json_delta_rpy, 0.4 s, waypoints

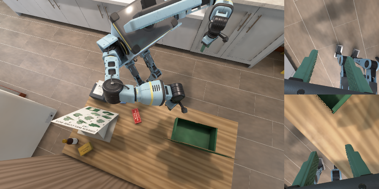R 556 -159 951, 9 0 -100, 5 -100 0, 50. L 388 306 974, 0 -1 -100, -1 -100 1, 50. Base. Camera 642 -407 1771, -31 16 -94, 62 78 -7

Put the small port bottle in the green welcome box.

{"right": {"position": {"x": 0.6, "y": 0.7, "z": -0.3}, "rotation": {"roll": -0.1, "pitch": 0.0, "yaw": 0.0}}, "left": {"position": {"x": 0.6, "y": 0.7, "z": -0.5}, "rotation": {"roll": 0.0, "pitch": 0.1, "yaw": 0.0}}, "base": {"forward": -9.2, "left": -21.2, "turn_left": 2.2}}
